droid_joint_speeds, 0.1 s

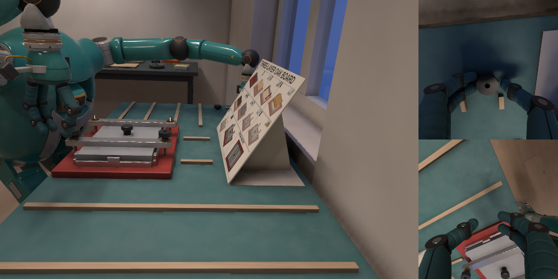R joints 103 96 -53 103 105 -104 -141, 469 -378 983, 0 -1 -100, -100 5 0, 32, tips 0 -25 145, 12 24 146, -12 24 146. L joints 117 51 -95 35 -70 84 -68, 694 329 840, 0 0 -100, 25 -97 0, 38, tips 0 28 145, 12 -27 146, -12 -27 147. Torso joints 366. Base. Camera 927 -777 1178, -31 88 -36, 94 34 4

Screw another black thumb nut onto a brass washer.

[0.00, 0.00, 0.00, 0.00, 0.00, 0.00, 0.00, 0.75, 0.000, 0.000, 0.000, 0.000, 0.000, 0.000, 0.000, 0.000, 0.000, 0.00, 0.00, 0.00, 0.00, 0.00, 0.00, 0.00, 0.76, 0.000, 0.032, 0.000, 0.000, -0.021, 0.000, 0.000, -0.018, -0.005, 0.000, 0.000, 0.000, 0.00]
